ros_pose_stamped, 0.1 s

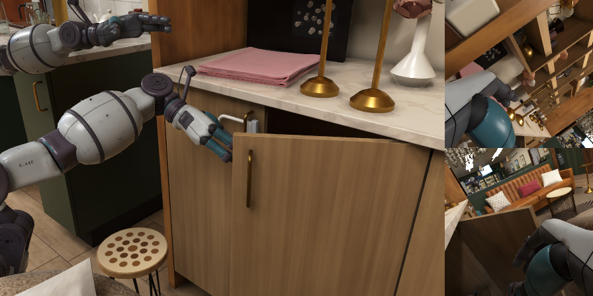R 739 -61 815, 82 0 -58, 3 -100 4, 26, tips 21 35 153, 30 82 155, 6 81 154. L 502 171 1067, 46 -89 3, -88 -46 -10, 119, tips 21 13 152, 30 -130 154, 6 -130 154. Camera 630 -898 1213, 7 90 -42, 100 -8 0
right_pose: {position: {x: 0.7392, y: -0.0606, z: 0.8154}, orientation: {x: 0.888, y: 0.025, z: 0.460, w: 0.011}}
right_gripper: {position: 0.0260}
right_thumb: {thumb_x: 0.0212, thumb_y: 0.0351, thumb_z: 0.1535}
right_index: {index_x: 0.0301, index_y: 0.0816, index_z: 0.1548}
right_middle: {middle_x: 0.0056, middle_y: 0.0813, middle_z: 0.1543}
left_pose: {position: {x: 0.5019, y: 0.1714, z: 1.0668}, orientation: {x: 0.577, y: -0.391, z: 0.631, w: 0.339}}
left_gripper: {position: 0.1190}
left_thumb: {thumb_x: 0.0214, thumb_y: 0.0135, thumb_z: 0.1519}
left_index: {index_x: 0.0299, index_y: -0.1296, index_z: 0.1536}
left_middle: {middle_x: 0.0058, middle_y: -0.1301, middle_z: 0.1545}

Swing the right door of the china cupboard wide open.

right_pose: {position: {x: 0.7620, y: -0.0742, z: 0.8154}, orientation: {x: 0.888, y: 0.026, z: 0.458, w: 0.007}}
right_gripper: {position: 0.0258}
right_thumb: {thumb_x: 0.0211, thumb_y: 0.0352, thumb_z: 0.1534}
right_index: {index_x: 0.0303, index_y: 0.0818, index_z: 0.1549}
left_pose: {position: {x: 0.5015, y: 0.1708, z: 1.0673}, orientation: {x: 0.577, y: -0.392, z: 0.631, w: 0.340}}
